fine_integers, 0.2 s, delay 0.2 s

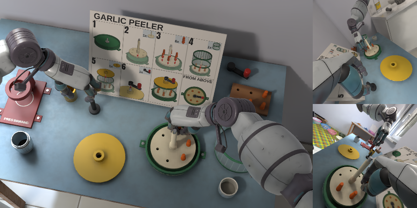R 562 -253 72, 4 10 -99, 20 97 11, 0, tips 22 50 152, 30 64 153, 6 71 155. L 594 66 154, 0 -1 -100, -7 100 -1, 32, tips 22 -32 153, 30 -84 154, 6 -85 154. Camera 33 -260 1387, 42 7 -91, 16 -99 0
56204,-25300,7169,3178,30962,1644,0,2176,4978,15244,2974,6438,15284,581,7116,15472,59383,6590,15423,-1163,31367,-117,3213,2155,-3182,15273,2993,-8398,15437,592,-8472,15408

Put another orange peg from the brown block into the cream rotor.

56137,-25299,6948,3091,31019,1711,0,2186,6033,14891,2920,6069,15148,607,6459,15172,59368,6590,15434,-1162,31366,-117,3200,2102,-3125,15271,3000,-8432,15395,592,-8468,15412
